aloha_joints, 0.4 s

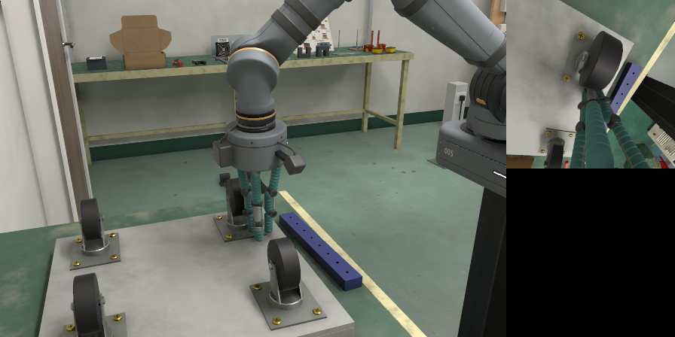R joints -45 62 42 94 -22 53 -2, 545 -32 826, -4 -9 -100, -39 -92 10, 19. Torso joints 696. Base. Camera 754 651 1215, -26 -90 -36, -96 29 -2
[-0.794, 1.088, 0.731, 1.641, -0.381, 0.921, -0.039, 0.15, 0.696, 0.000, 0.000, 0.000]

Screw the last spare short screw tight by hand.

[-0.743, 1.052, 0.635, 1.851, -0.305, 0.695, -0.837, 0.15, 0.696, 0.000, 0.000, 0.000]
